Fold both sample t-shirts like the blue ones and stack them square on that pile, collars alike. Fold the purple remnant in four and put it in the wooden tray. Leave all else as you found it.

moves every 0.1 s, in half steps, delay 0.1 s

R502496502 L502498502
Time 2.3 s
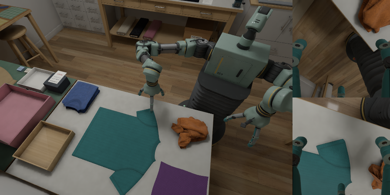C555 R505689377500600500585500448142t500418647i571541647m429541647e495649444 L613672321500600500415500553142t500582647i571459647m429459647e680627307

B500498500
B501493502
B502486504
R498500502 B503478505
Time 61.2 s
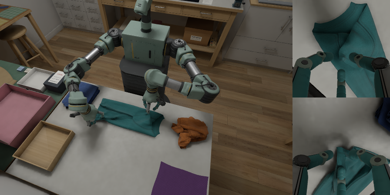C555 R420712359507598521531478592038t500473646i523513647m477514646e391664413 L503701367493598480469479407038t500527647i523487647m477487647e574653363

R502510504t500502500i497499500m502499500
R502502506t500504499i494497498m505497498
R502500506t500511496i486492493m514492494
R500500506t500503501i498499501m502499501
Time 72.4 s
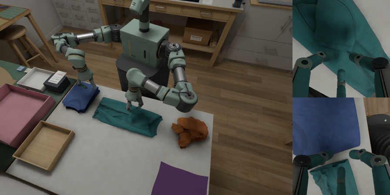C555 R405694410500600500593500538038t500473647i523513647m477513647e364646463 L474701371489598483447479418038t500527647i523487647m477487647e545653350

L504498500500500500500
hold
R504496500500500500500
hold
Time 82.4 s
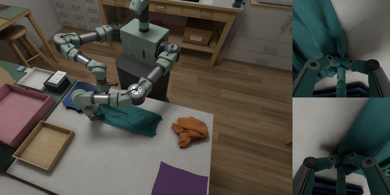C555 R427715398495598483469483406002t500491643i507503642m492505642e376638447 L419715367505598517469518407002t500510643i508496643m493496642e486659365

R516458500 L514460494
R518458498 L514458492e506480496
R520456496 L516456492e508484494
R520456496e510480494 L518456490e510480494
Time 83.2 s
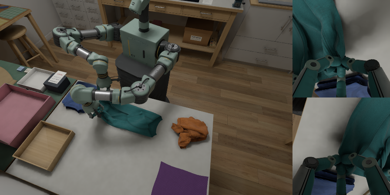C555 R433702397495598483469483406002t500491643i507503642m492505642e380627446 L423702364505598517469517406002t500510643i508496643m493496643e490651362

R522470492e518484488 L520470492
R520476494 L518476494
R514484498 L512484496
hold
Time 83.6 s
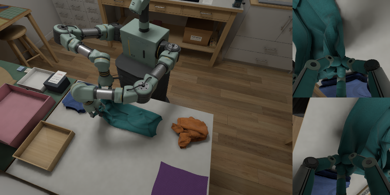C555 R437697395495598484469483406002t500491643i507503642m492505642e384623444 L427697362505598517469517407002t500509643i508496643m493496643e493647360

hold
hold
hold
hold
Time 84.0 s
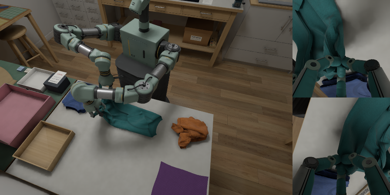C555 R438696395495598483469483406002t500491643i507503642m492505642e384622444 L427696362505598517469518407002t500509643i508496643m493496643e494647360

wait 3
R508492498500500502500 L508492500500500502500
R516484494502500506500 L514486496500500504500
R526478491502500508500 L522478490502500508500
R532474489502500510500 L528474487504500510500
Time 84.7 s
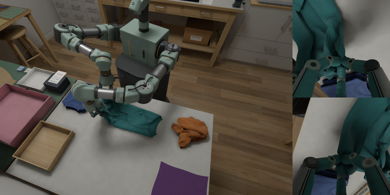C555 R439694395493598484470483406002t500491643i507503642m492505642e386621443 L428695361504599517469517407002t500509643i508496643m493496643e495647359

R534470489502500510500 L530470485504500510500
R534468487504500510500 L532470485504500510500
R536468487504500510500 L530468485502500510500
R536468487504500510500 L530468485504500512500
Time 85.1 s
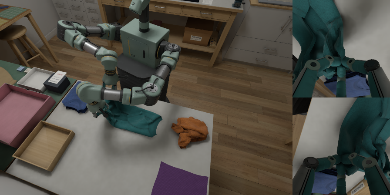C555 R444690392487598486471483406002t500491643i507503642m492505642e394614438 L433690359498598519468518407002t500509643i508496643m493496643e502646356

R534470489502500510500 L530468485504500510500
R532472489502500510500 L528470485504500510500
R528476491502500510500 L524474490502500508500
R524478494 L518478492502500508500
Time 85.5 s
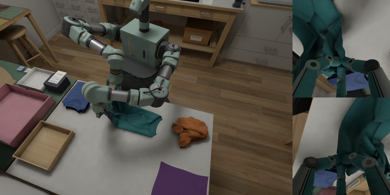C555 R450685390481597488472483406002t500491643i507503642m492505642e404608435 L438685356492597521467518407002t500509643i508496643m493496643e510645353

R514486498502500504500 L512486496
hold
hold
L500498504
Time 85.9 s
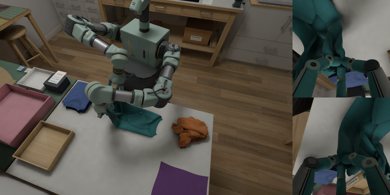C555 R453683389478597489472483405002t500491643i507503642m492505642e409606433 L440683354489597522466517408002t500509643i508496643m493496643e514645352

hold
hold
hold
B500501500
B498509500
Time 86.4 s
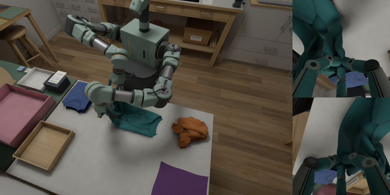C555 R453683389478597489472483405002t500491643i507503642m492505642e409606433 L440683355489597522466517408002t500509643i508496643m493496643e514645352

B494522500
R506496500 B490536499
B487548499
B485556499
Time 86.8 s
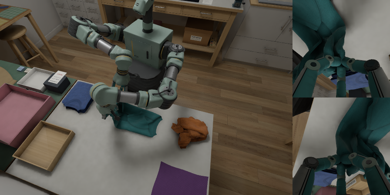C555 R461683386479597489472483406002t500491643i507503642m492505642e417606431 L449683352490597522466517408002t500509643i508496643m493496643e521645349

B484559499
B485557499
B486550500
B489540500
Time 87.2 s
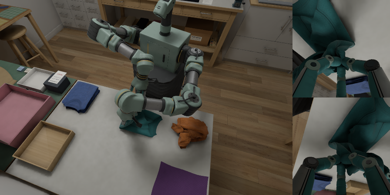C555 R486683377478597489472483406002t500491643i507503642m492505642e440606423 L474683343489597523466517408002t500509643i508496643m493496643e544645341

B492527500
R494498506 B497513500
hold
hold
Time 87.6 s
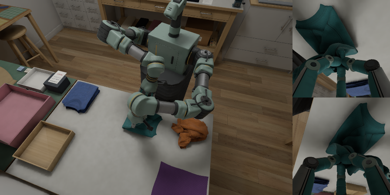C555 R496683374478597489472483406002t500491643i507503642m492505642e451606419 L483683340489597522466517408002t500509643i508496643m493496643e555645337

hold
hold
hold
hold
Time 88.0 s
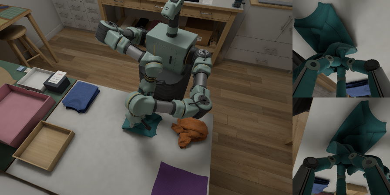C555 R495683374478597489472483406002t500491643i507503642m492505642e452606419 L482683340489597522466517408002t500509643i508496643m493496643e556645337

hold
hold
hold
hold
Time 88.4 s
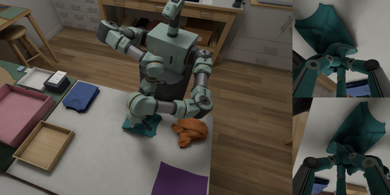C555 R495683374478597489472483406002t500491643i507503642m492505642e452606419 L482683340489597522466518408002t500509643i508496643m493496643e556645337

hold
hold
Re488522492
Re480540486
Re474556481
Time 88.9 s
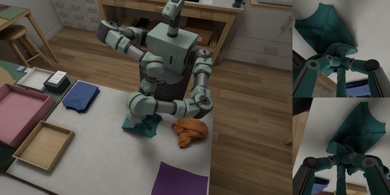C555 R495683374478597489472483406002t500491643i507503642m492505642e452606418 L482683340489597522466517408002t500509643i508496643m493496643e556645337

Re474558481
R502500500500500502500e488548478 L504500502500500502500
R510506498502500508500e512528476 L510506500502500506500
R520512496504500512500 L520512496504500512500
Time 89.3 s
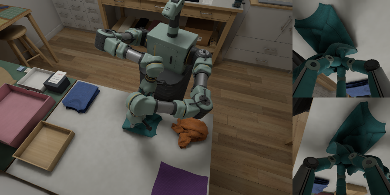C555 R495683374478597489472483406002t500491643i507503642m492505642e448615415 L482683340489597522466517408002t500509643i508496643m493496643e556645337

R528518493504500516500m528484476 L526518493504500516500
R530522489504500520500 L528522491506500520500
R530526489506500522500 L528526491506500522500
R530530489506500524500e573516463 L528530491508500522500
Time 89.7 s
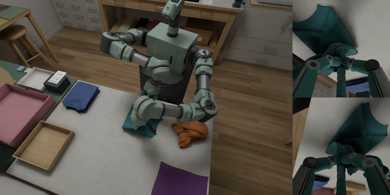C555 R499686373470595492473483405002t500491643i507503642m492505642e456615410 L486686339481595525464517408002t500509643i508496643m493496643e564651335

R530534491508498524500e573526463 L528532491506498524500
R530536491506498524500e573530465 L528536491506498524500
R528538493506500522500 L526538491506500524500
R526540493506500522500 L524538494508500522500
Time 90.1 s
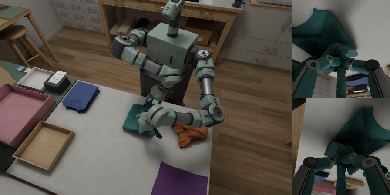C555 R503691371458591496476484404002t500491643i507503642m492505642e470618404 L490691337469591528463516409002t500509643i508496643m493496643e575662333

R522542496506500520500 L522540494508500520500
R518538496506500518500e554548475 L520538498506500518500
R514534500506500516500e525578471 L516534498504500516500
R512528500504500514500e501618468 L512530498504500514500
